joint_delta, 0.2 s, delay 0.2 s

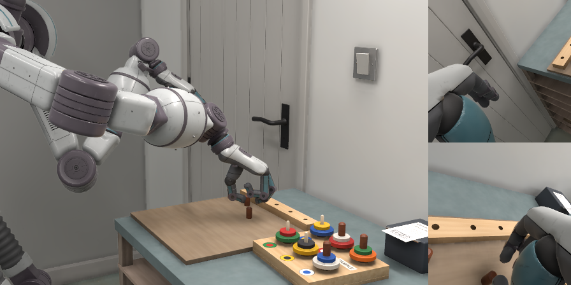R joints 96 46 -95 104 -142 70 -97, 760 -189 55, 0 -1 -100, 98 -22 0, 10, tips 24 36 133, 26 80 135, 9 54 93. L joints 44 -23 17 138 -19 -115 -32, 561 217 207, 0 0 -100, -100 0 0, 119, tips 21 13 152, 30 -130 154, 6 -130 154. Torso joints 495. Base. Camera 634 -1710 571, 2 97 -22, 100 -2 0

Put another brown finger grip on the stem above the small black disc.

R494498499497497497502501t500500500i500500500m500500500 L499500500499500501500500 B500500500
